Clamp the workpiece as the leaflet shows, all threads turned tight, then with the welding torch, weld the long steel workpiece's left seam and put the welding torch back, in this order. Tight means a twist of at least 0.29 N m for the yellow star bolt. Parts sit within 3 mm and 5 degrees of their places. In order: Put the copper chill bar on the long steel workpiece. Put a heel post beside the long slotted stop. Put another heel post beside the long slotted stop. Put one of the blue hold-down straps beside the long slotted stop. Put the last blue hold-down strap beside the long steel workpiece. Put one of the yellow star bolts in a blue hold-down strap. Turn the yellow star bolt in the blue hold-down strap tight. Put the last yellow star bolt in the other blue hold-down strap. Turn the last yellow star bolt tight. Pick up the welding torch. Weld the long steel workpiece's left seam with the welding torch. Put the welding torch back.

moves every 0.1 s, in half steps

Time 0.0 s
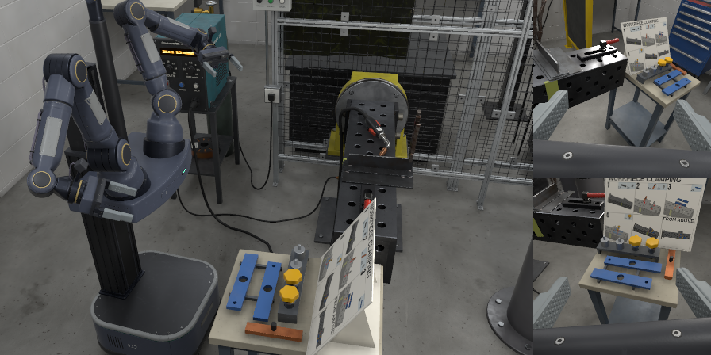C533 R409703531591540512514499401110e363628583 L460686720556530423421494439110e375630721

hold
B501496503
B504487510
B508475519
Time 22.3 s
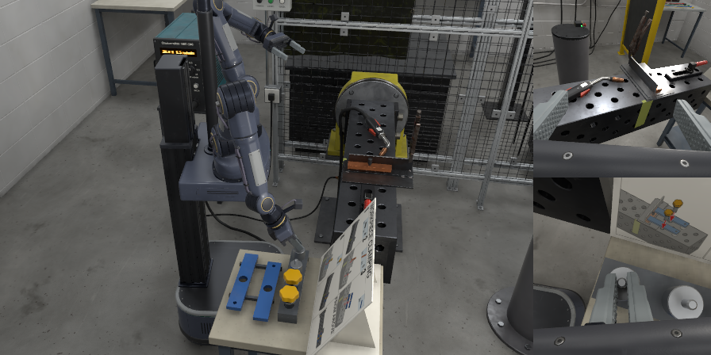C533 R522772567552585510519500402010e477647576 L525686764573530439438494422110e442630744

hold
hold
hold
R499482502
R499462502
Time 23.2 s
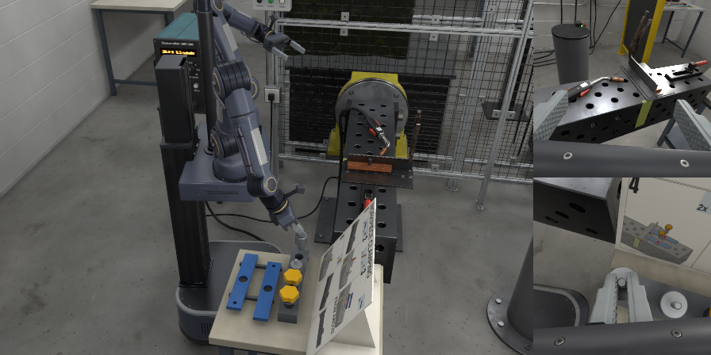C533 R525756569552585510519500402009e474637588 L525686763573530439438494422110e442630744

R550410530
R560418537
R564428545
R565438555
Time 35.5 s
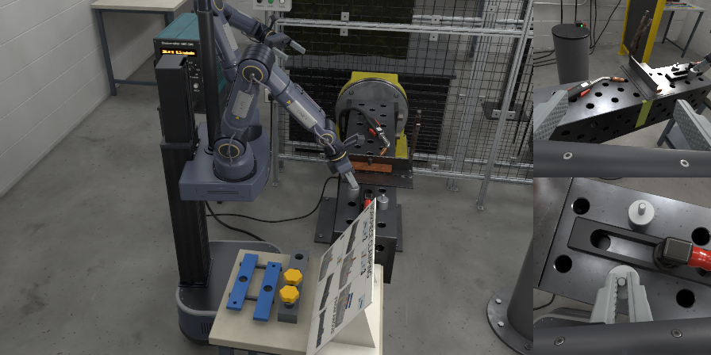C533 R569743613546589508516500401009e490633604 L526686764573530439438494422110e442630744

R502520504e524506507
R498506499e509502501
hold
R497496501
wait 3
R496496499
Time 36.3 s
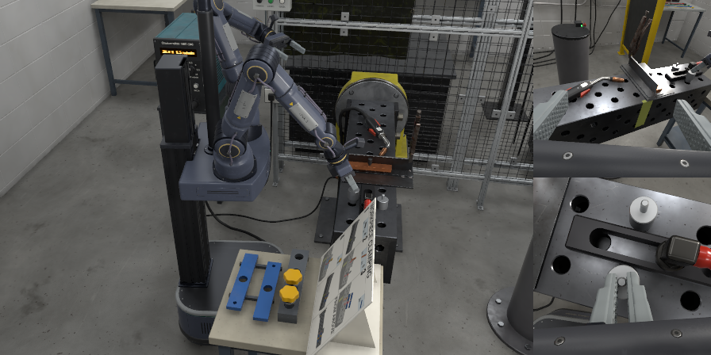C533 R570747613546589508516500401009e493634604 L525686764573530439438494422110e442630744

hold
hold
hold
R497504501
R497512501
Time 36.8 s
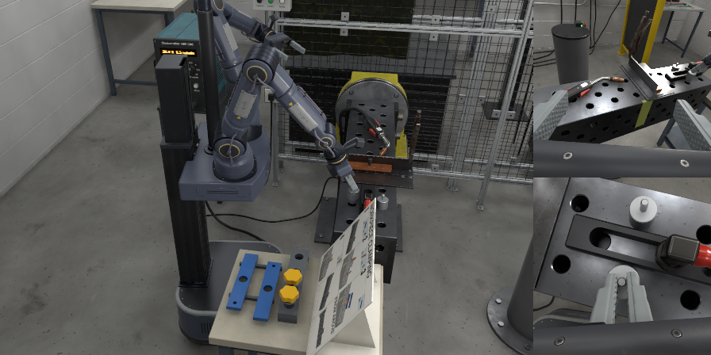C533 R569747613546588508516500401009e494634604 L525686764573530439438494422110e442630744

R497518501
R498518499
R498520499
R497522501
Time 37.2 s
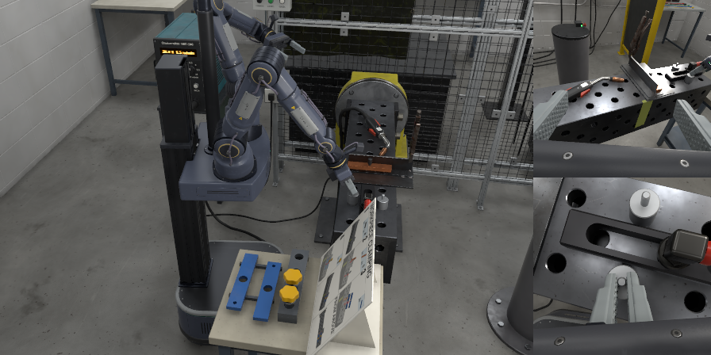C533 R569751613546588508516500401009e497635604 L525686764573530439438494422110e442630744

R497514501
hold
hold
R497498501500500500525
hold
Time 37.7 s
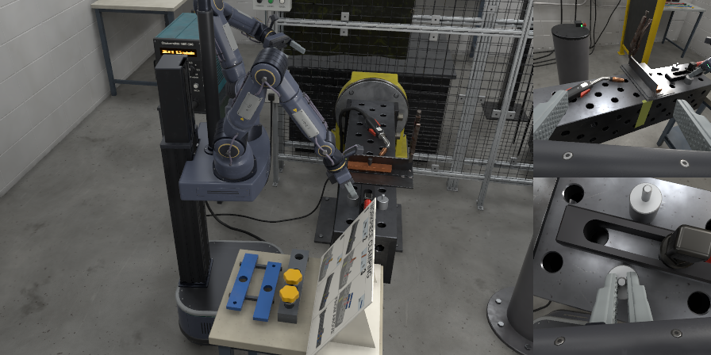C533 R569754613546588508516500401009e499636604 L525686764573530439438494422110e442630744

hold
hold
hold
hold
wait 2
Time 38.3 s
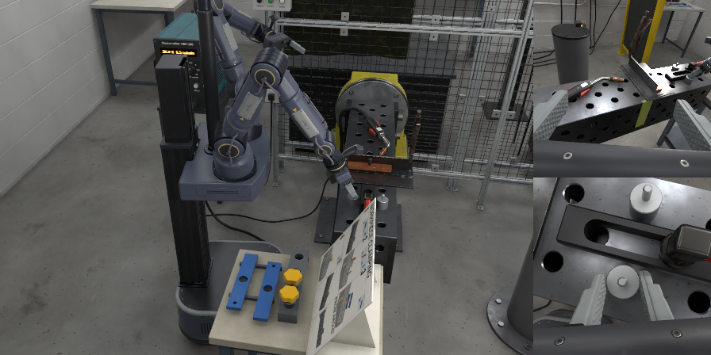C533 R569753613546588508516500401034e499636604 L525686764573530439438494422110e442630744

R498486499497492501526e488496504
R498472499496482502500e476492501
R499458502494472501500e463490490
R494454501493466503500
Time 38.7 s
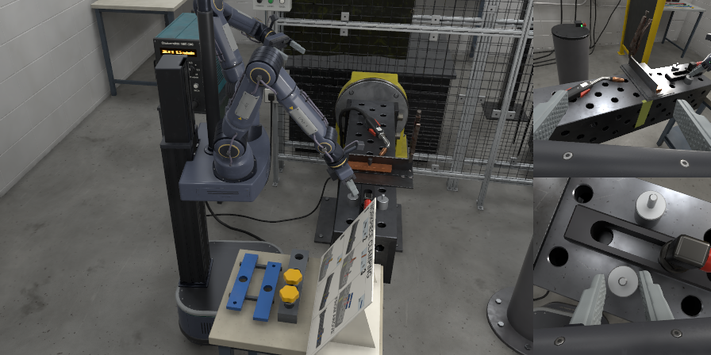C533 R569749614544589511527498404034e495635603 L525686764573530439438494422110e442630744

R489460495492462502500
R481474490492462502500
R473488482491462503500
R468498479492462504500
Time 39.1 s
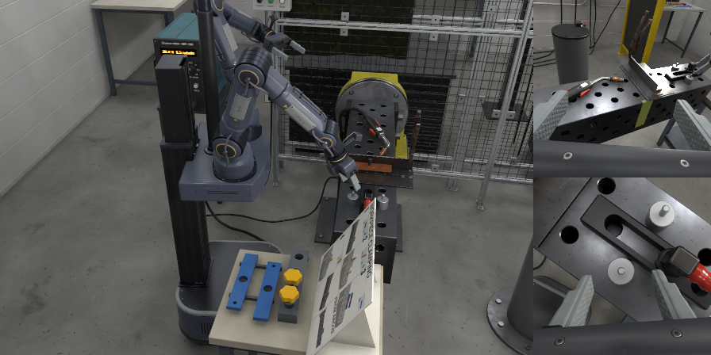C533 R566743612539591516552493415060e488634599 L525686764573530439438494422110e442630744

R465504477493462503500
R465506477493462503500
R464506479491462503500
R465506477491462503500
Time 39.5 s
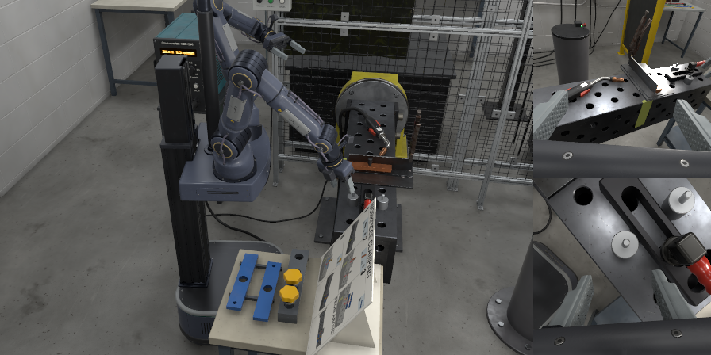C533 R558744607531593521574490433060e484635596 L525686764573530439438494422110e442630744

R465504477492462502500
R466504475493462503500
R465504477492462504500
R465506477491462503500
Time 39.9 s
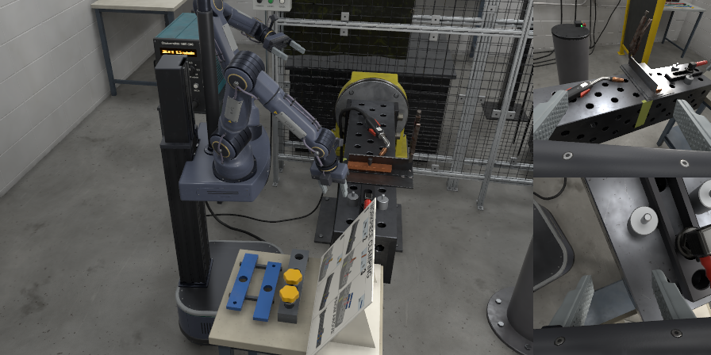C533 R551745602523594523589489457060e482635595 L525686764573530439438494422110e442630744

R465506477492462502500
R465506477493462503500
R464504474491462503500
R464504474491462503500
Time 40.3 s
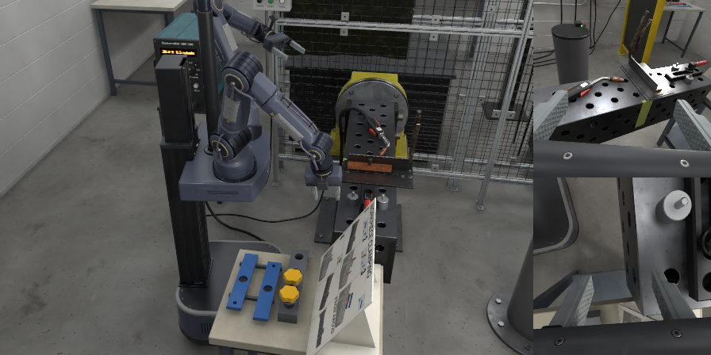C533 R545746598516596523597488481060e480635594 L525686764573530439438494422110e442630744

R466504475491462503500
R466506475491462503500
R466506475492462504500
R464504474493464503500
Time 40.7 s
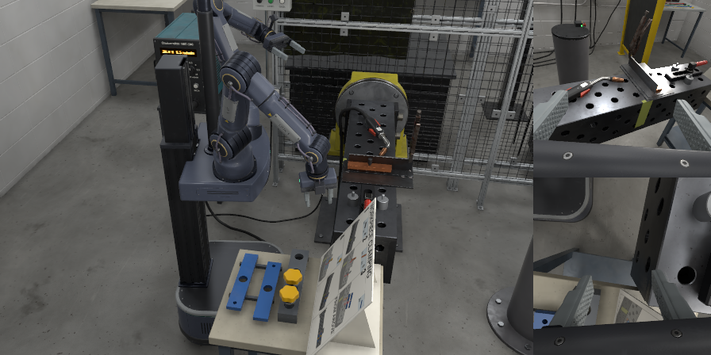C533 R538747592508598520599490509060e479635594 L525686764573530439438494422110e442630744

R464504474492462502500
R464504474491462503500
R466504475491462503500
R467504474491462503500
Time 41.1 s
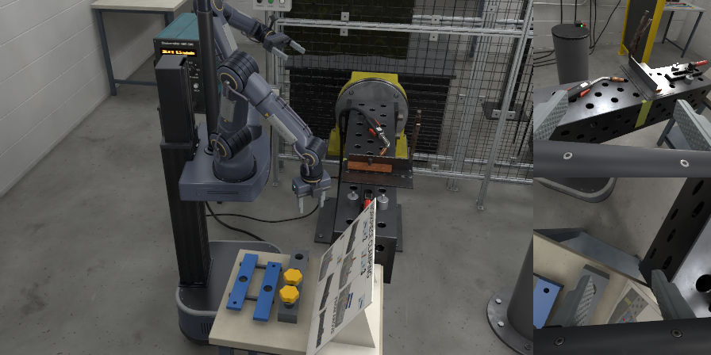C533 R530749586501599515592493539060e478635594 L525686764573530439438494422110e442630744

R465506472491462503500
R467504474492462504500
R469504475493462503500
R466506475494462506500
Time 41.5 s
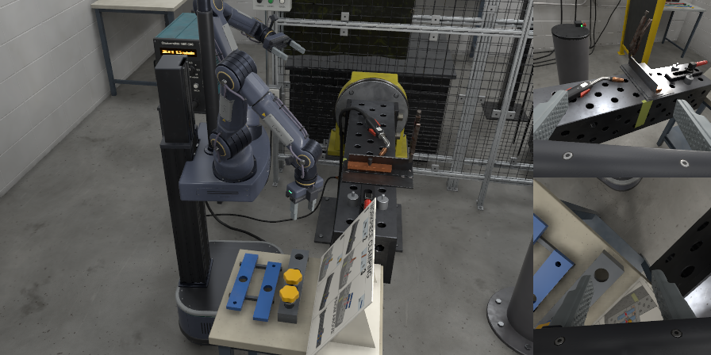C533 R523750581495599509577498563060e476634594 L525686764573530439438494422110e442630744

R466508475494462506500
R468508476496462507500
R469508477496464509500
R469508477496464509500
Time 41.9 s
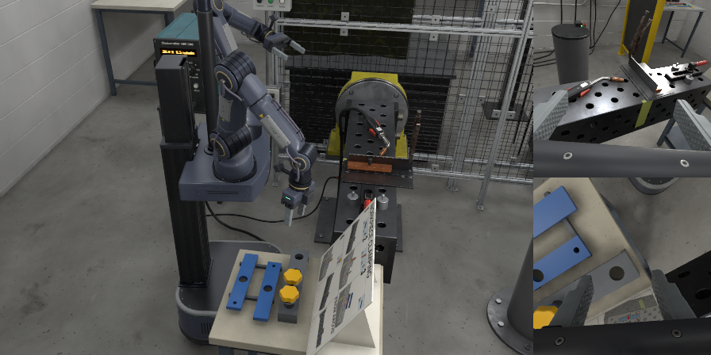C533 R517752576488599503558504582060e476634594 L525686764573530439438494422110e442630744

R470508476496462509500e498504489
R469508477496462509500
R469510477498462511500
R470510476498462511500
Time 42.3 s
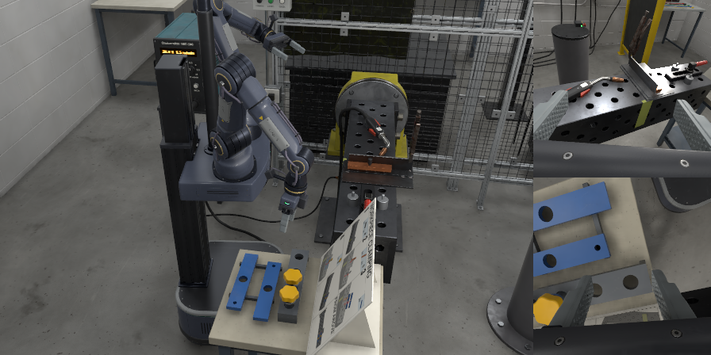C533 R510754571482598497532509594060e476635592 L525686764573530439438494422110e442630744

R470510476496462509500
R469508477497462508500
R469508477497462508500
R472508474496462509500
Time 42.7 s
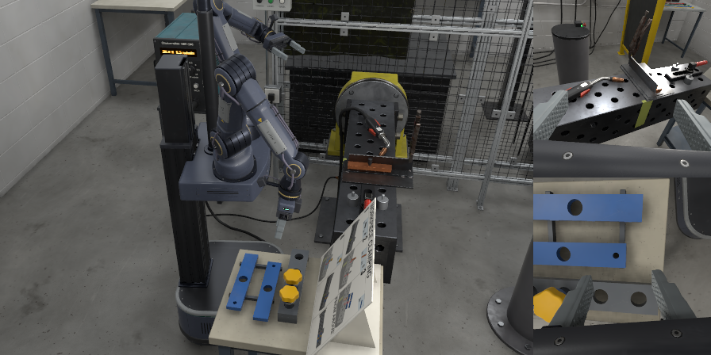C533 R504756566477597490505512599060e476636591 L525686764573530439438494422110e442630744

R470510476496462509500
R472508477496464509500
R472508477496462509500
R472508477496462509500
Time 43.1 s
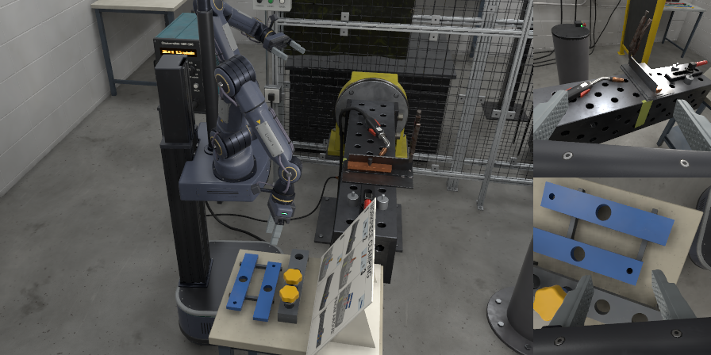C533 R499757561475595482480514597060e476636591 L525686764573530439438494422110e442630744

R470508476499462509500
R473508475499464509500
R472508477496464509500
R472510477496462509500
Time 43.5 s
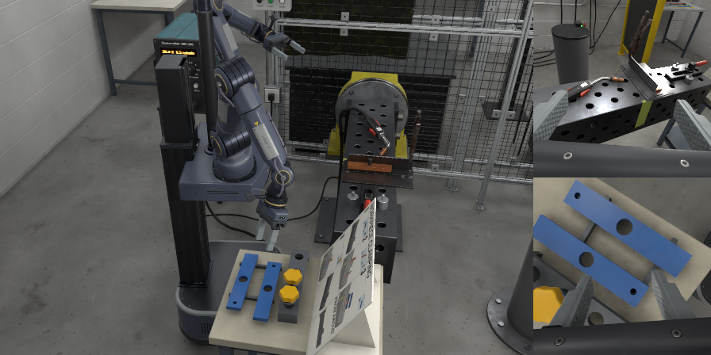C533 R493759556475593474454512588060e476636590 L525686764573530439438494422110e442630744

R473508475496462509500
R473508475496462509500
R473508475496462509500
R474508478497462508500
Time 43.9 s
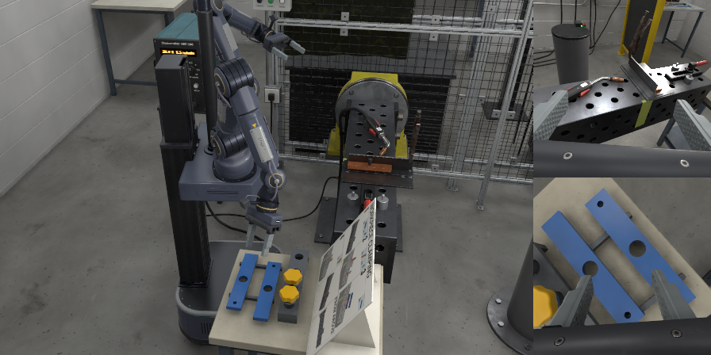C533 R487762550477590463428510569060e475637589 L525686764573530439438494422110e442630744

R474508478497462508500
R474508478496462509500
R474510478498462511500e489508488
R475508476498462511500e486508486
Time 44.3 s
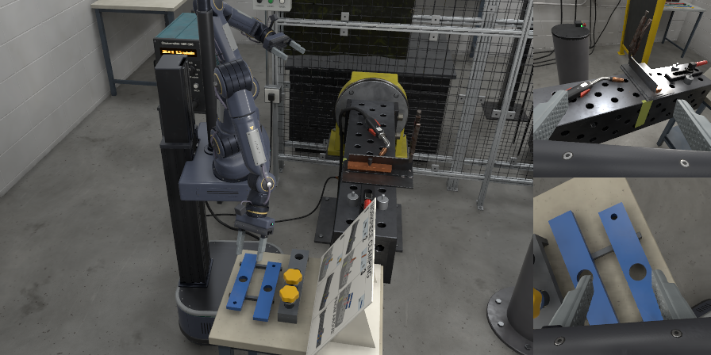C533 R482764545483588457412506546060e474638588 L525686764573530439438494422110e442630744

R474508474496464509500
R478508478496466507500
R482506483498472506500
R488502490499480504500
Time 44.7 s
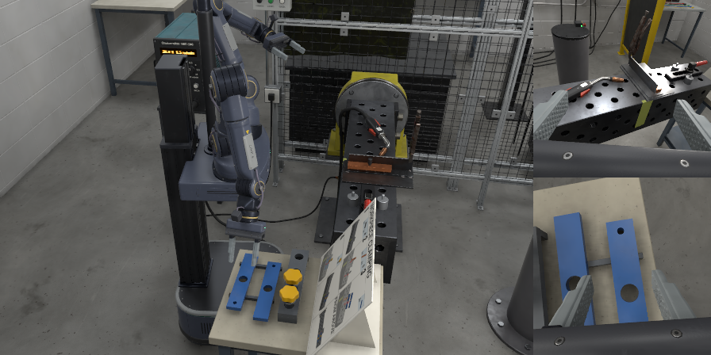C533 R477766541489587452403501524060e472639585 L525686764573530439438494422110e442630744

R494500494499490502500
hold
hold
hold
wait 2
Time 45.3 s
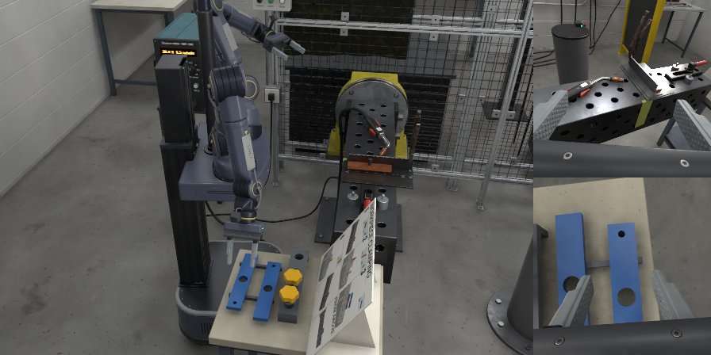C533 R476766540490587451402500520060e471639585 L525686764573530439438494422110e442630744

hold
R502500501
hold
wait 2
R499516504
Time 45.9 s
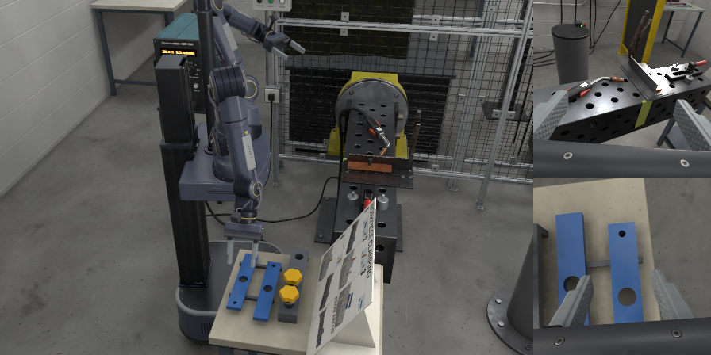C533 R477766540490587451402500520060e471639585 L525686764573530439438494422110e442630744

R500534512499500502500
R501554517
R502564518497500501500
R501568517
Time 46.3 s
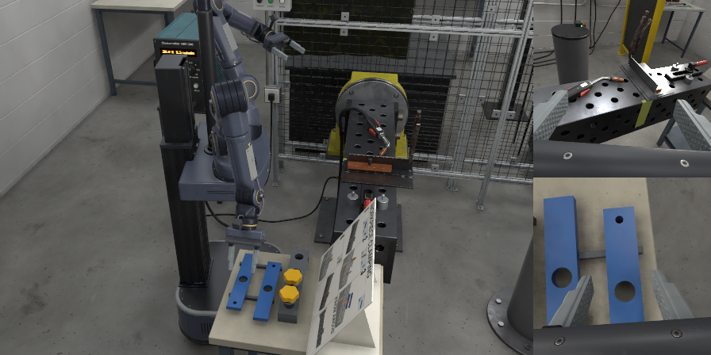C533 R477776543489586450402499520060e473648574 L525686764573530439438494422110e442630744

R500566514
R500552507
R501536503
R501518503
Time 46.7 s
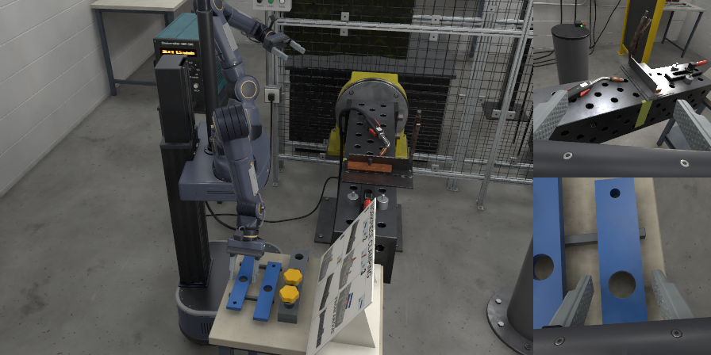C533 R477787545490586450402500520060e474660564 L525686763573530439438494422110e442630744

hold
hold
hold
R497498501499500502460
R498498499499500502460
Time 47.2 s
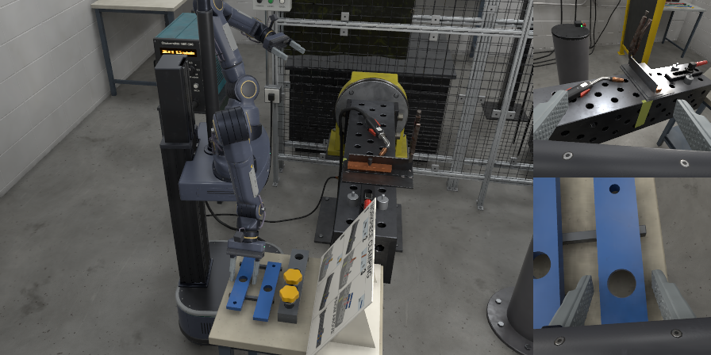C533 R477788545490586450402500520060e474661564 L525686764573530439438494422110e442630744

R500500500500500500460
hold
R499498502500500500460
R499498502500500500460
